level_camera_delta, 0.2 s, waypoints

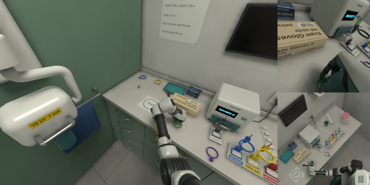R 264 630 486, 1 97 24, 100 1 -6, 3, tips 15 33 124, 16 59 126, 7 44 67, -10 40 59, -21 39 53. Base. Camera 669, 0 64 77, 100 0 0

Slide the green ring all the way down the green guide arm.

R502495500500500500497t501510497i501489497m500500497r500501498l500501499 B500501500
